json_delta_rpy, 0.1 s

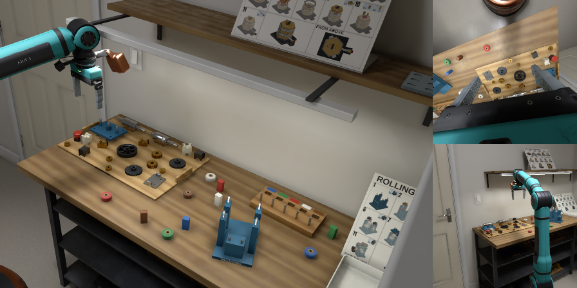R 596 -135 361, 0 0 -100, 0 100 0, 110. Base. Camera -136 -1240 1014, 68 51 -53, 64 -76 9

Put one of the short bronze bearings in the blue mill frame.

{"arm": {"position": {"x": -0.7, "y": 0.6, "z": -5.2}}}
